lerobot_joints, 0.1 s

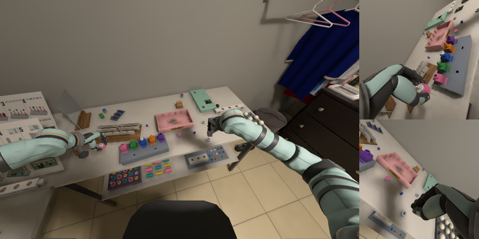R joints 38 46 -41 117 61 -96 79, 464 -156 183, 0 0 -100, 98 17 0, 0, tips 12 36 103, 20 41 105, 5 42 105. L joints 7 91 -27 126 62 -48 59, 380 361 182, 1 0 -100, -98 18 0, 20, tips 13 -21 104, 20 -53 105, 5 -54 105. Torso joints 342. Base. Head 0 45. Camera 93 1 673, 68 0 -73, 0 -100 0
{"right_j1.pos": 37.9, "right_j2.pos": 45.9, "right_j3.pos": -41.4, "right_j4.pos": 117.1, "right_j5.pos": 60.8, "right_j6.pos": -96.1, "right_j7.pos": 79.4, "right_grip.pos": 0, "right_thumb_x.pos": 11.8, "right_thumb_y.pos": 36.0, "right_thumb_z.pos": 102.8, "right_index_x.pos": 20.0, "right_index_y.pos": 40.9, "right_index_z.pos": 105.2, "right_middle_x.pos": 4.7, "right_middle_y.pos": 42.0, "right_middle_z.pos": 105.3, "left_j1.pos": 6.8, "left_j2.pos": 91.1, "left_j3.pos": -26.9, "left_j4.pos": 126.3, "left_j5.pos": 62.1, "left_j6.pos": -48.2, "left_j7.pos": 58.6, "left_grip.pos": 25, "left_thumb_x.pos": 13.1, "left_thumb_y.pos": -21.1, "left_thumb_z.pos": 104.1, "left_index_x.pos": 20.5, "left_index_y.pos": -53.2, "left_index_z.pos": 105.4, "left_middle_x.pos": 5.1, "left_middle_y.pos": -54.4, "left_middle_z.pos": 104.9, "t1.pos": 342.5, "forward.pos": 0.0, "left.pos": 0.0, "turn_left.pos": 0.0, "pan.pos": 0.1, "tilt.pos": 45.0}

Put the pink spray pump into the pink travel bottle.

{"right_j1.pos": 37.8, "right_j2.pos": 45.1, "right_j3.pos": -41.8, "right_j4.pos": 116.9, "right_j5.pos": 59.5, "right_j6.pos": -95.8, "right_j7.pos": 79.5, "right_grip.pos": 0, "right_thumb_x.pos": 12.1, "right_thumb_y.pos": 37.3, "right_thumb_z.pos": 102.4, "right_index_x.pos": 20.0, "right_index_y.pos": 40.4, "right_index_z.pos": 104.4, "right_middle_x.pos": 4.6, "right_middle_y.pos": 41.1, "right_middle_z.pos": 104.7, "left_j1.pos": 7.5, "left_j2.pos": 90.2, "left_j3.pos": -27.0, "left_j4.pos": 126.4, "left_j5.pos": 61.5, "left_j6.pos": -50.3, "left_j7.pos": 61.0, "left_grip.pos": 7, "left_thumb_x.pos": 13.8, "left_thumb_y.pos": -32.2, "left_thumb_z.pos": 101.3, "left_index_x.pos": 19.1, "left_index_y.pos": -45.9, "left_index_z.pos": 103.8, "left_middle_x.pos": 5.6, "left_middle_y.pos": -49.3, "left_middle_z.pos": 103.3, "t1.pos": 342.4, "forward.pos": 0.0, "left.pos": -0.1, "turn_left.pos": 0.0, "pan.pos": 0.1, "tilt.pos": 45.0}
